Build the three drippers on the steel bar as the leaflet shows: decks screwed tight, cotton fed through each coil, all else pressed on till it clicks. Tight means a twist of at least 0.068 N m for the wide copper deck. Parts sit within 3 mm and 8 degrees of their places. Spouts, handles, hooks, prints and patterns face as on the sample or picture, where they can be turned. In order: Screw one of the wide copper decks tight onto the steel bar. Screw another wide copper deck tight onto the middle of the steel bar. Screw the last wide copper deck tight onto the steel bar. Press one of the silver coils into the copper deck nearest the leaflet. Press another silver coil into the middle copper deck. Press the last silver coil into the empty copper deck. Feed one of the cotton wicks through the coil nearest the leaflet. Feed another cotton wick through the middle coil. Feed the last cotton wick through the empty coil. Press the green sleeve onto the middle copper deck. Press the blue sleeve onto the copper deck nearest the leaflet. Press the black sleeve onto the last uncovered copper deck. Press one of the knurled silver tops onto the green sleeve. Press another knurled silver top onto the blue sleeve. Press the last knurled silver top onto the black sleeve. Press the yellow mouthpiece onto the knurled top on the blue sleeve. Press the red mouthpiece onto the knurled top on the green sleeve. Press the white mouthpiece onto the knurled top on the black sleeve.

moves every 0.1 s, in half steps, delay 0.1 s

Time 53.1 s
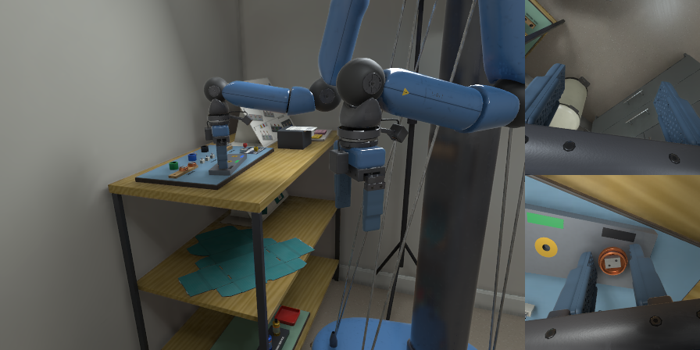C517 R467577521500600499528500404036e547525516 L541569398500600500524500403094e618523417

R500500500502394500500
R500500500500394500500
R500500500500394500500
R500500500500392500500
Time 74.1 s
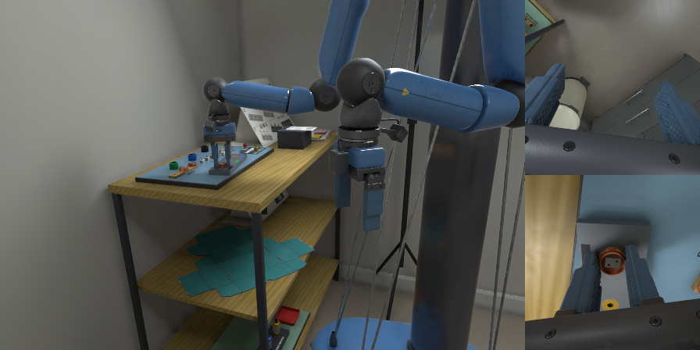C517 R467577520500600500401500488028e547525516 L541569398500600500524500403094e618523417

R500498502500394500500
R500498500500394500500
R500498500500394502500
R500498500500394502500
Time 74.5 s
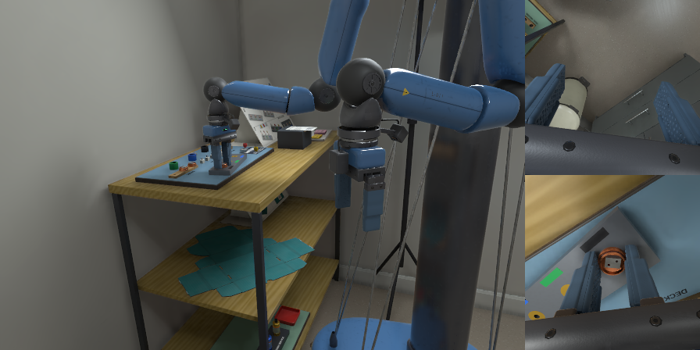C517 R467577520500600500440500420028e547525516 L541569398500600500524500403094e618523417

R500498500500392500500
R500498502500392500500
R500498502500394502500
R500498502500394502500
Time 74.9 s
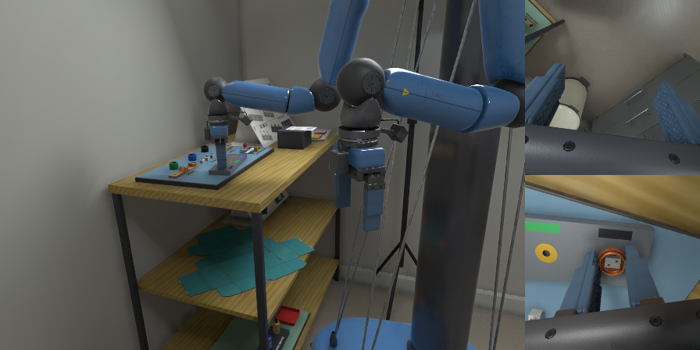C517 R467577520500600500527500404028e547525516 L541569398500600500524500403094e618523417

R500498500500392500500
R500498500500392500500
R500498500500394500500
R500498502500394500500
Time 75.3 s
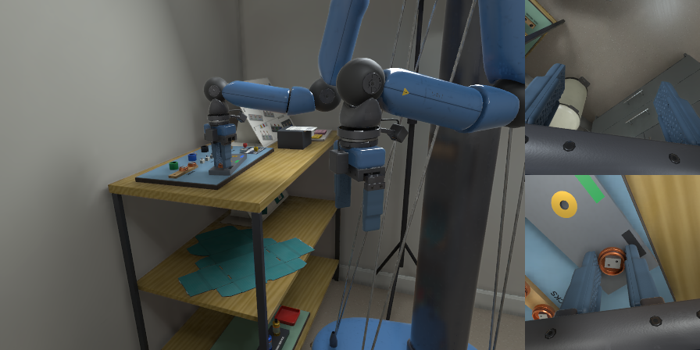C517 R467577520500600500589500454028e547525516 L541569398500600500524500403094e618523417

R500498502500394500500
R500498500500394500500
R500498500500394500500
R500498500500392502500
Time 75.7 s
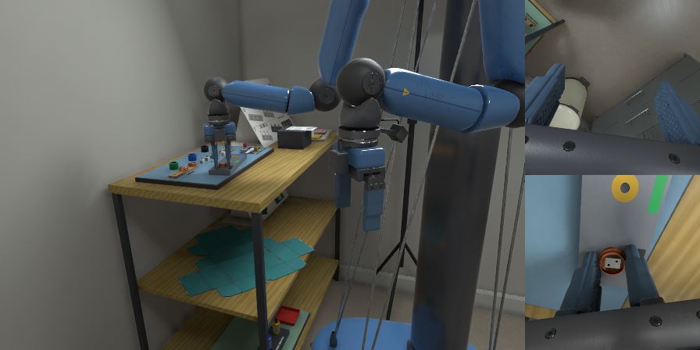C517 R467577521500600500594500533028e547525516 L541569398500600500524500403094e618523417

R500498500500392502500
R500498500500396500500
R500498500500412500500
R500498502500432502510
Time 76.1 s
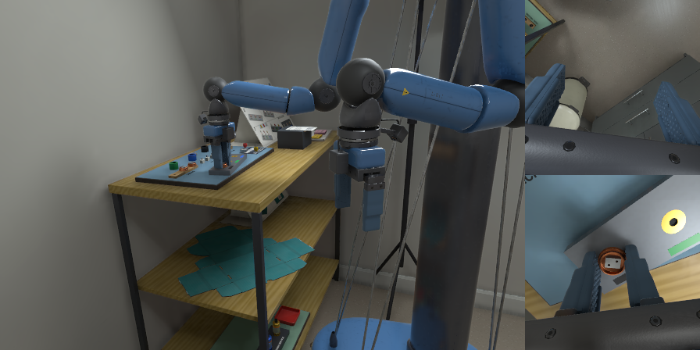C517 R467577520500600500546500589028e546525516 L541569398500600500524500403094e618523417

R500498502500460502508
R500500500500484500500
R500500500500496500500
hold
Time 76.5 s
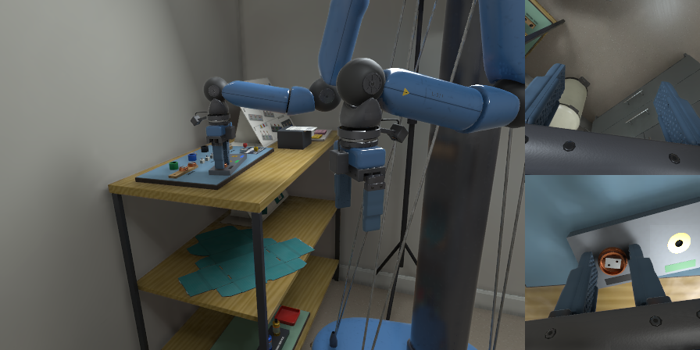C517 R467577521500600500528500596036e547525516 L541569398500600500524500403094e618523417

hold
hold
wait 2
R500498500500528500500
R500498500500560500500
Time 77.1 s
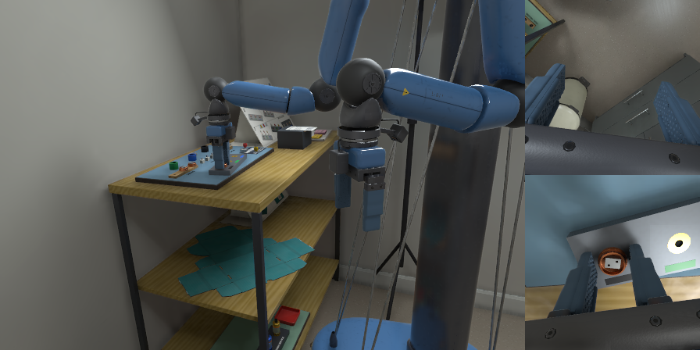C517 R467577521500600500536500593036e547525516 L541569398500600500524500403094e618523417

R500500500500586500500
R500500500500600500500
R502500500500604500500
R502500500500606500500
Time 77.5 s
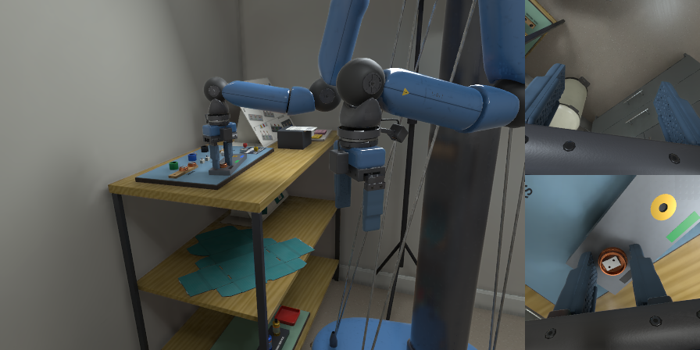C517 R467577521500600500588500547036e547525516 L541569398500600500524500403094e618523417

R500500500500608500500
R500498500500608500500
R500498500500606500500
R500500500500606500500
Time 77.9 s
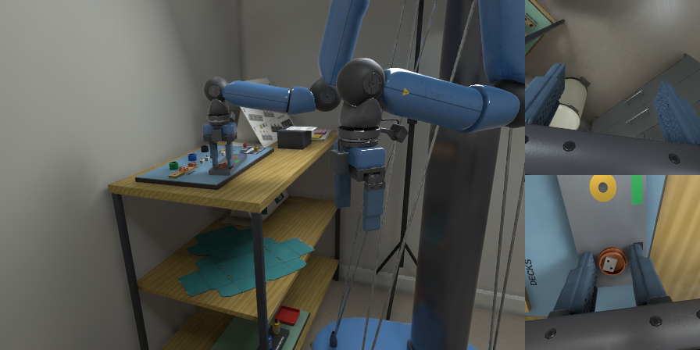C517 R467577521500600500597500477036e547525516 L541569398500600500524500403094e618523417

R500500500500606500500
R500500500498608500500
R500500500498608500500
R500500500500606500500
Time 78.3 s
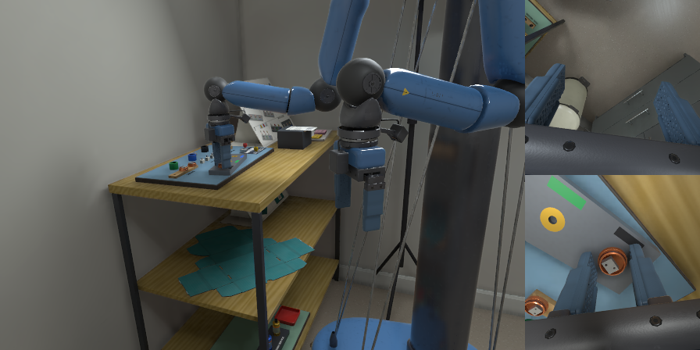C517 R467577521500600500541500409036e547525516 L541569398500600500524500403094e618523417

R500498500500606500500
R500498500500608500500
R500500500500608500500
R500500500500606500500
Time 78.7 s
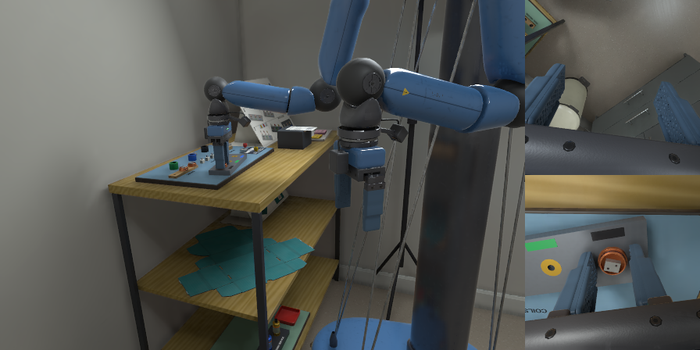C517 R467577521500600500462500408036e547525516 L541569398500600500524500403094e618523417

R500500500500606500500
R500500500498606500500
R500500500498606500500
R500500500500608500500
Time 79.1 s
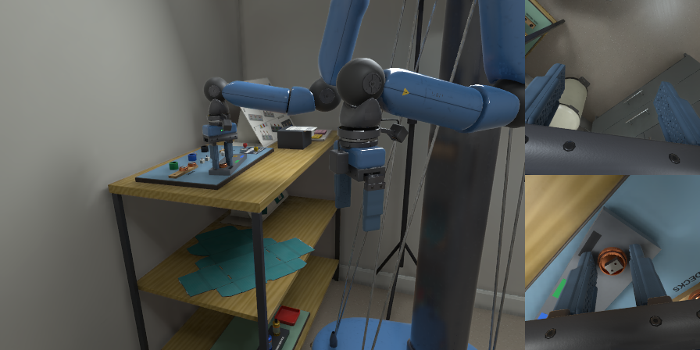C517 R467577521500600500407500464036e547525516 L541569398500600500524500403094e618523417

R500500500500608500500
R500500500500606500500
R502498500500606500500
R500498500500606500500
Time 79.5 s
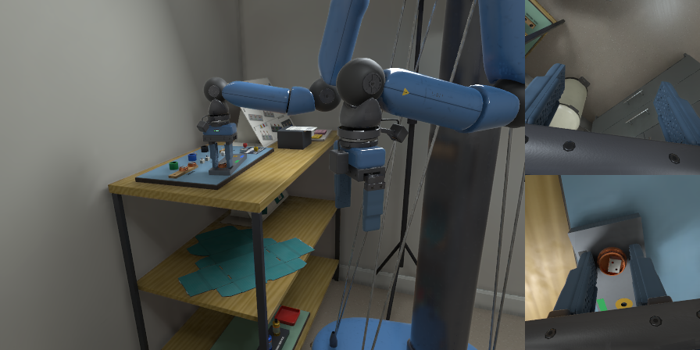C517 R467577521500600500410500543036e547525516 L541569398500600500524500403094e618523417

R500500500500608500500
R500500500500604500489
R500500500500590500500
R500500500500572500500
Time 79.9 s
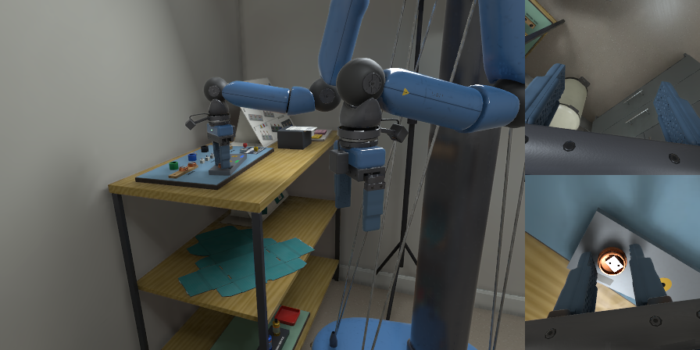C517 R467577521500600500464500593035e547525516 L541569398500600500524500403094e618523417

R500500500500542500500
R500498500500508500500
R500498500500472500500
R500498500500442500495
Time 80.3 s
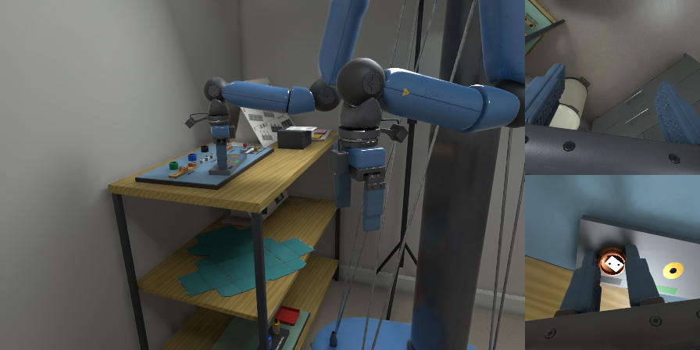C517 R467577520500600500473500596028e547525516 L541569398500600500524500403094e618523417

R500500500500416500500
R500500500500400500500
R500498502500396500500
R500498502500394500500
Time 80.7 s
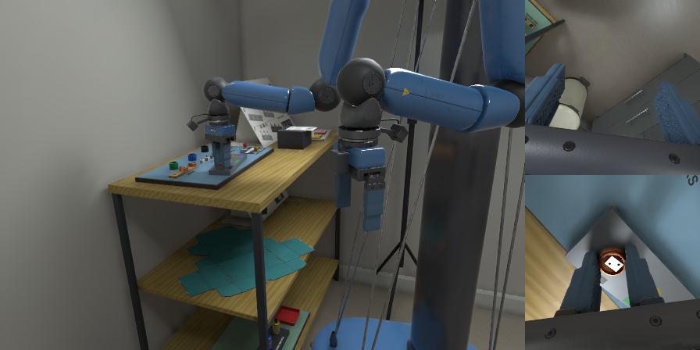C517 R467577520500600500417500556028e547525516 L541569398500600500524500403094e618523417

R500498502500392500500
R500498500500392500500
R500498500500394500500
R500498500500394500500
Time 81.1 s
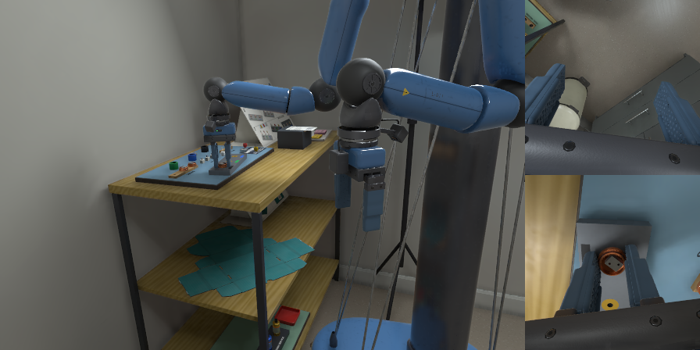C517 R467577520500600500402500478028e547525516 L541569398500600500524500403094e618523417

R500498502500394500500
R500498502500394500500
R500498502500394500500
R500498500500394500500
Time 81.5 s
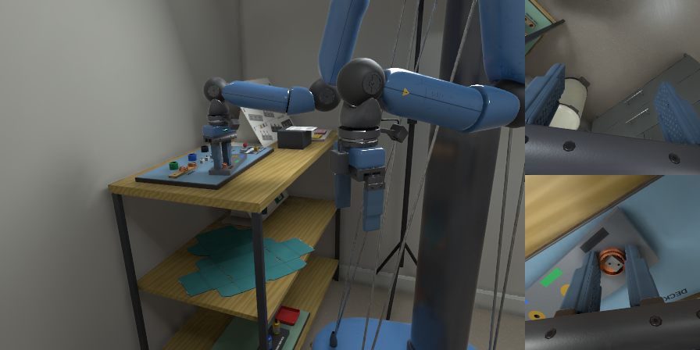C517 R467577520500600500449500414028e547525516 L541569398500600500524500403094e618523417

R500498500500392500500
R500498500500392500500
R500500500500394500500
R500500500500394500500
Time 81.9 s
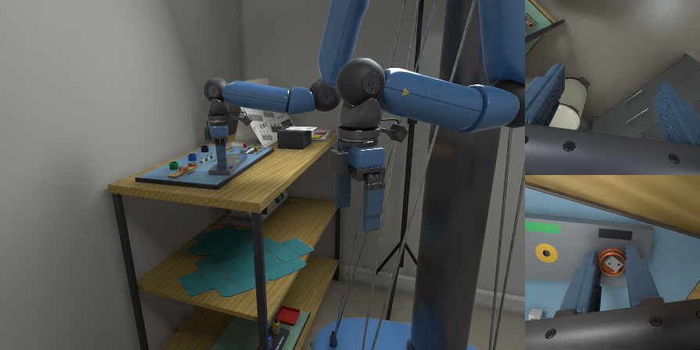C517 R467577521500600500528500404028e547525516 L541569398500600500524500403094e618523417

R500498502500394500500
R500498502500394500500
R500500500500394500500
R500500500500392500500
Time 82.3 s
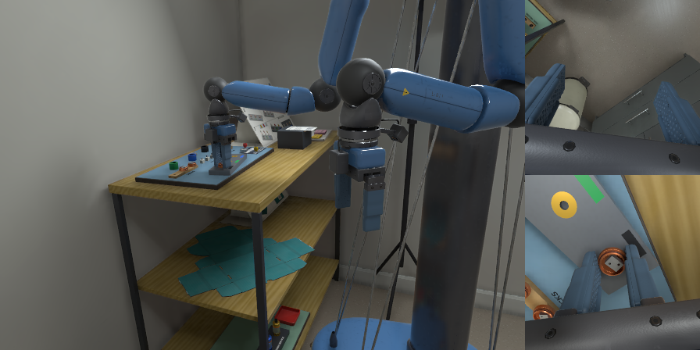C517 R467577521500600500589500454028e547525516 L541569398500600500524500403094e618523417

R500498500500392500500
R500498500500394500500
R500498500500394500500
R500498500500394500500
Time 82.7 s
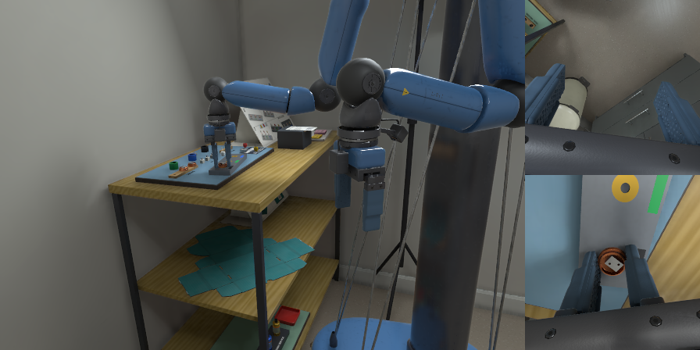C517 R467577521500600500594500533028e547525516 L541569398500600500524500403094e618523417

R500498500500392500500
R500498500500396500500
R500498500500412500500
R500498500500432500510
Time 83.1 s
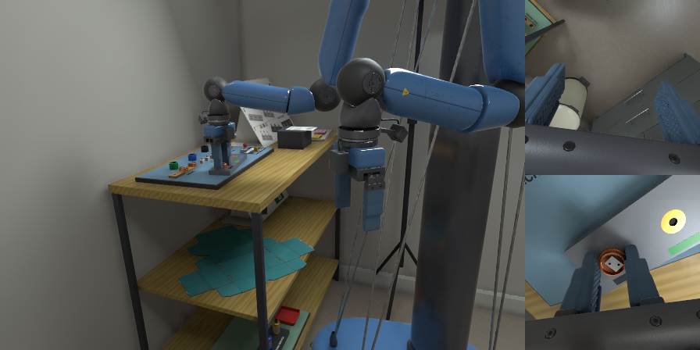C517 R467577521500600500553500585028e547525516 L541569398500600500524500403094e618523417

R500500500500460500508
R500500500500482500500
hold
hold
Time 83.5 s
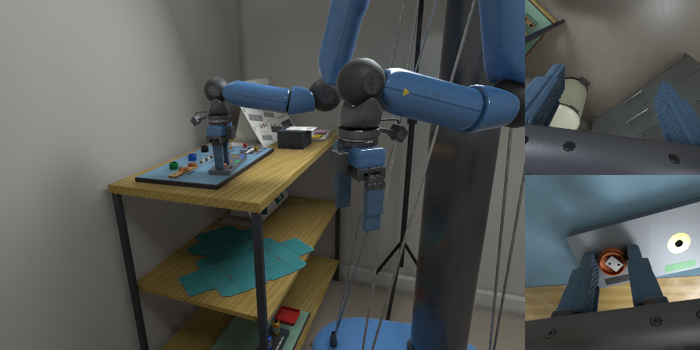C517 R467577521500600500528500596038e547525516 L541569398500600500524500403094e618523417

hold
hold
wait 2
R502498500500528500500
R500498500500560500500
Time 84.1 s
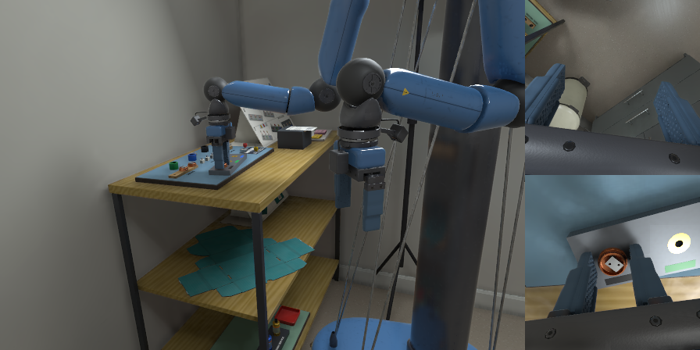C517 R467577521500600500528500596036e547525516 L541569398500600500524500403094e618523417

R500500500500582500500
R500500500500596500500
R500500500500604500500
R500500500500604500500
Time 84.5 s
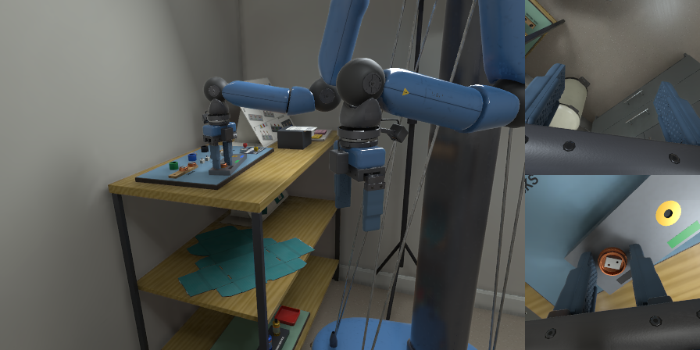C517 R467577521500600500583500556036e547525516 L541569398500600500524500403094e618523417

R500500500500604500500
R500500500500606500500
R500500500500604500500
R500498500500604500500
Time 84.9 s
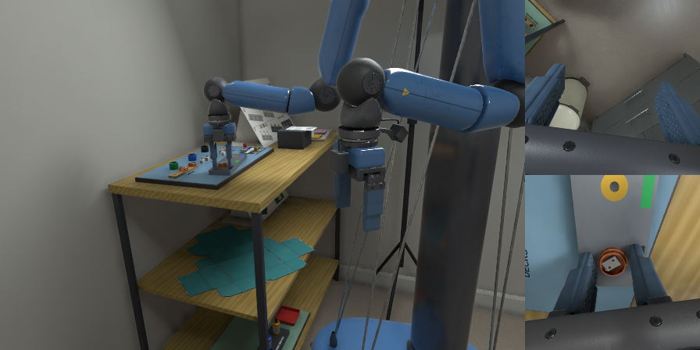C517 R467577521500600500598500480036e547525516 L541569398500600500524500403094e618523417

R502498500500604500500
R500500500500604500500
R500500500500604500500
R500500500500606500500
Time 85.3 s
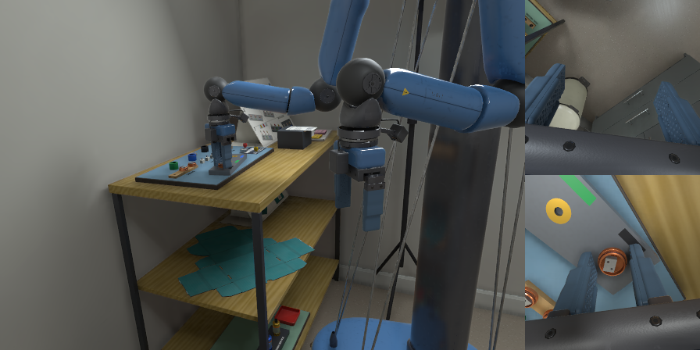C517 R467577521500600500554500416036e547525516 L541569398500600500524500403094e618523417

R500500500498604500500
R500500500498604500500
R500498500500604500500
R500498500500604500500
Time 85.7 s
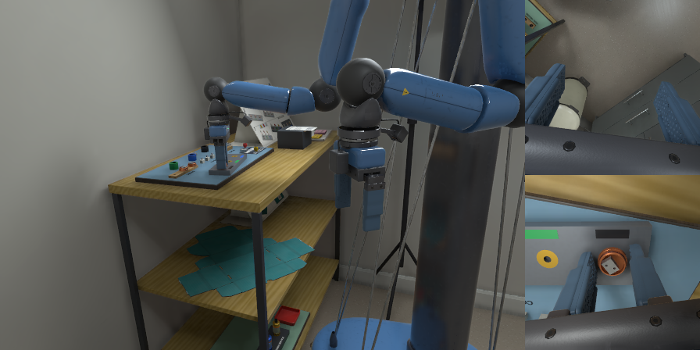C517 R467577521500600500478500402036e547525516 L541569398500600500524500403094e618523417

R500500500500606500500
R502500500500604500500
R500500500500604500500
R500500500500604500500
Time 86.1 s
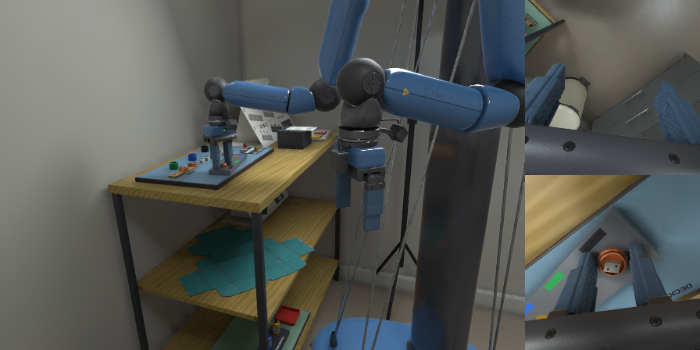C517 R467577521500600500415500447036e547525516 L541569398500600500524500403094e618523417

R500500500500604500500
R500500500500606500500
R500500500500606500500
R500498500500602500488
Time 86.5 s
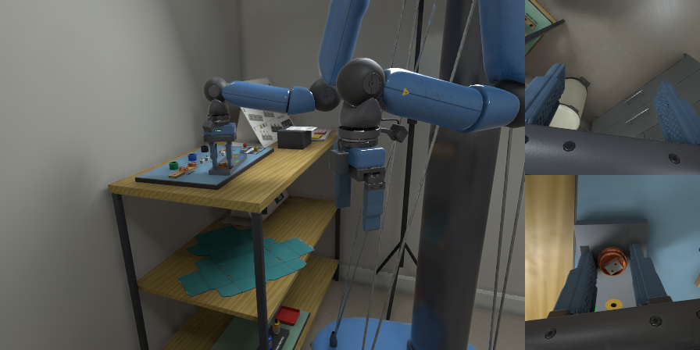C517 R467577521500600500403500525036e547525516 L541569398500600500524500403094e618523417

R500498500500588500500
R500500500500570500500
R500500500500540500500
R500500502500510500500
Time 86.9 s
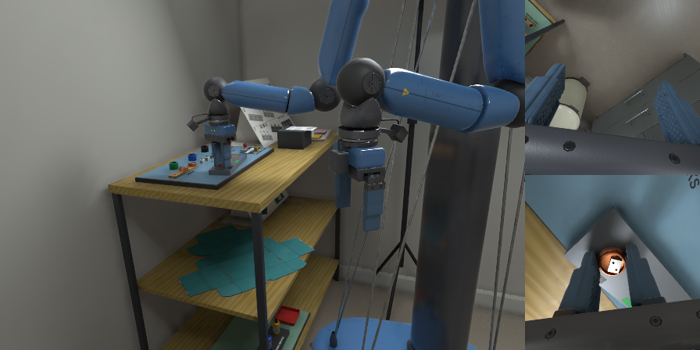C517 R467577520500600500434500575029e546525516 L541569398500600500524500403094e618523417

R500500502500474500500
R500500502500442502495
R500500500500418502500
R500500500500404500500
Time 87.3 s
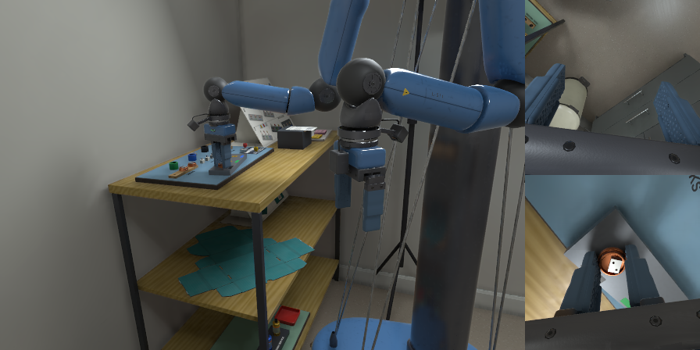C517 R467577520500600500416500554028e547525516 L541569398500600500524500403094e618523417

R500500500500396500500
R500500502500394500500
R500500502500394500500
R500500502500396502500
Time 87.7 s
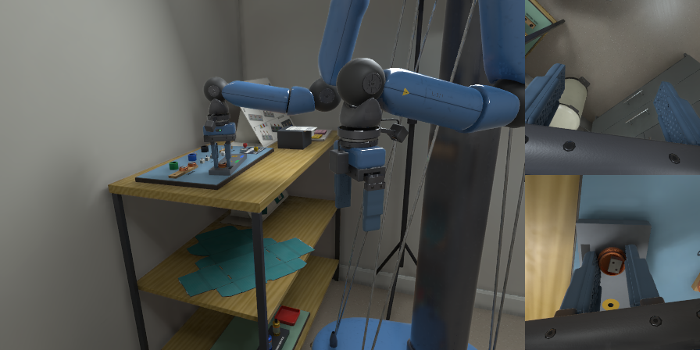C517 R467577520500600500402500479028e546525516 L541569398500600500524500403094e618523417

R500500502500396502500
R500500502500396500500
R500500500500396500500
R500500500500396502500
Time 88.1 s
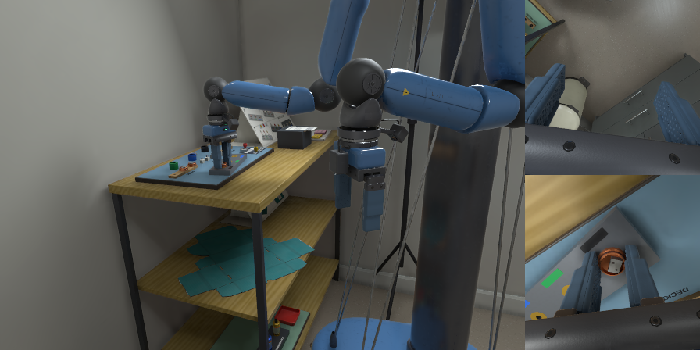C517 R467577520500600500438500421028e546525516 L541569398500600500524500403094e618523417

R500500502500396502500
R500500502500396500500
R500500502500394500500
R500500502500394500500
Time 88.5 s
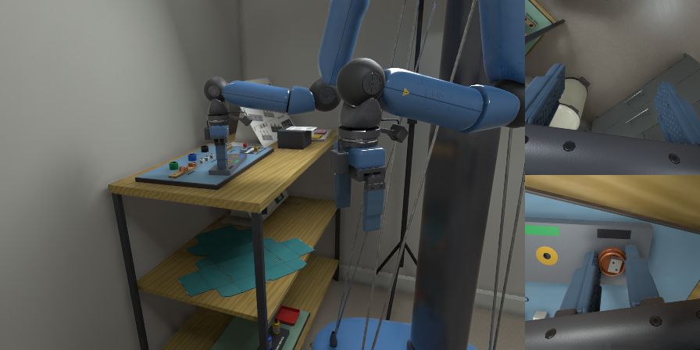C517 R467577521500600500523500403028e547525516 L541569398500600500524500403094e618523417

R500500500500396500500
R500500500500396500500
R500500500500396500500
R500500502500396500500
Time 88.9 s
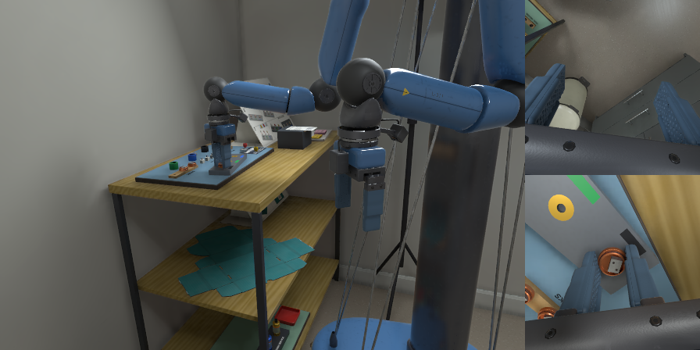C517 R467577521500600500586500449028e547525516 L541569398500600500524500403094e618523417

R500500502500396500500
R500500502500394500500
R500500500500394500500
R500500500500396500500
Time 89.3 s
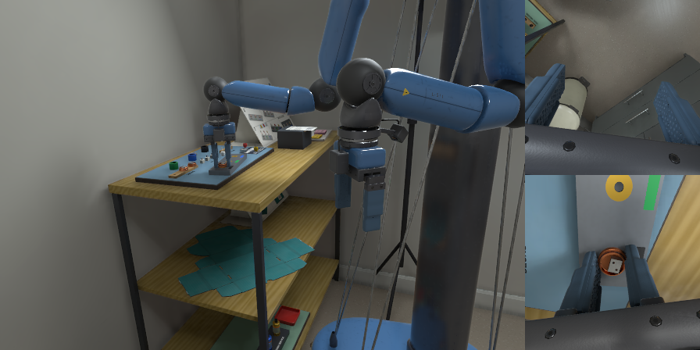C517 R467577521500600500597500526028e547525516 L541569398500600500524500403094e618523417

R500500500500396500500
R500500502500398500500
R500500502500412500500
R500500502500430500500
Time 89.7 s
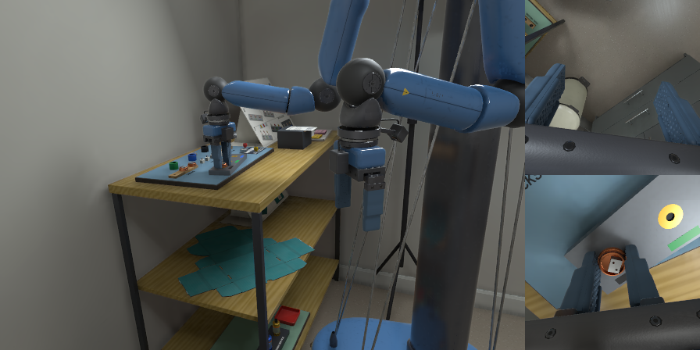C517 R467577521500600500551500586028e547525516 L541569398500600500524500403094e618523417

R500500500500460500500
R500500500500486500500
hold
hold
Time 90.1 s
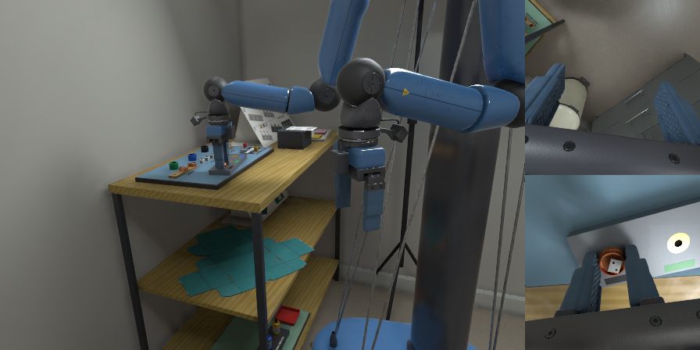C517 R467577521500600500528500596028e546525516 L541569398500600500524500403094e618523417

R500496500
R500492500
R500490500
hold
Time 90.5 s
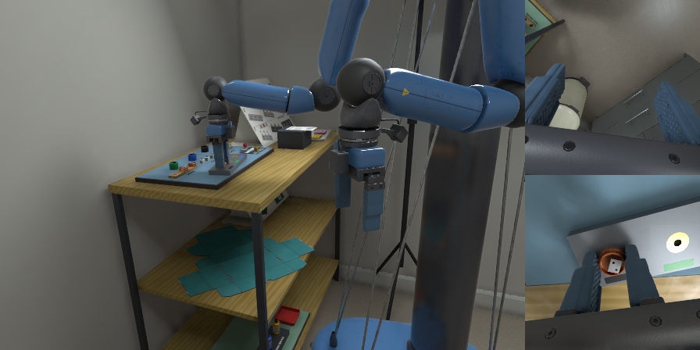C517 R467576521500600500528500596028e546525516 L541569398500600500524500403094e618523417

hold
hold
R500490500
R500482500500504500500
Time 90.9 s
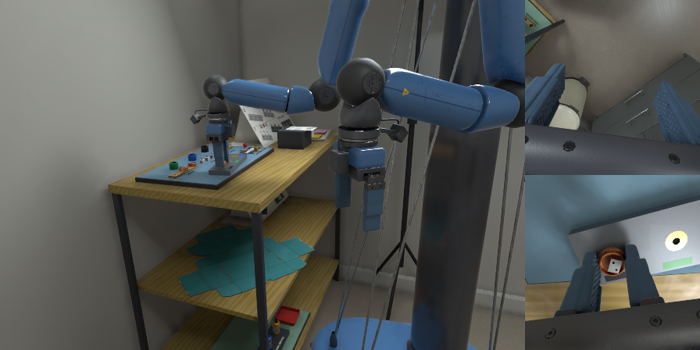C517 R467575521500600500528500596028e546525516 L541569398500600500524500403094e618523417

R500488500500524500500
R500496500500544500500
R500498500500550500500
R500498500500548500500
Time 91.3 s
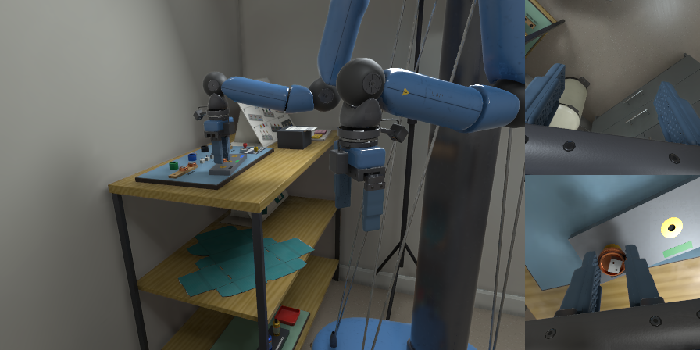C517 R467573521500600500549500587028e546525516 L541569398500600500524500403094e618523417

R500500500500540500500
R502500500500530500500
R502502500500516500500
R500506500
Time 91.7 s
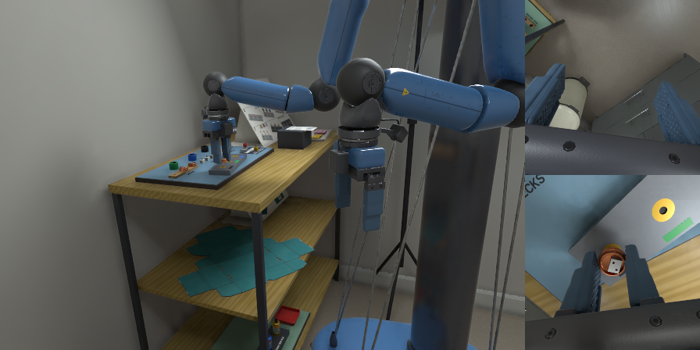C517 R467573521500600500571500570028e546525516 L541569398500600500524500403094e618523417

hold
R500502500500500500500
hold
hold
hold
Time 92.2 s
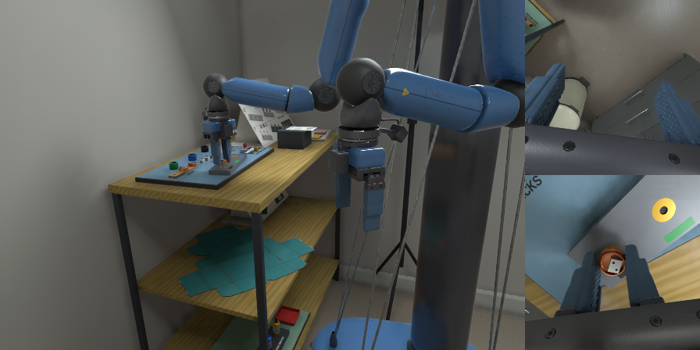C517 R467574521500600500571500570028e546525516 L541569398500600500524500403094e618523417

R500504500
R500510500500498502500
R500510500
R500506500
R502504500
